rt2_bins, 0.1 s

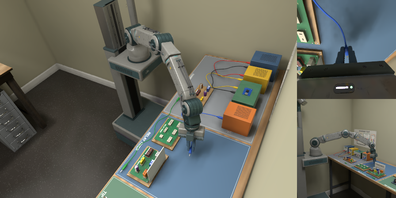R 682 -398 56, 10 -24 -97, 94 34 1, 10. Camera 977 -909 948, -52 52 -68, 78 61 -13

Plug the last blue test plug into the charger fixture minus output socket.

0 133 147 138 128 128 146 255
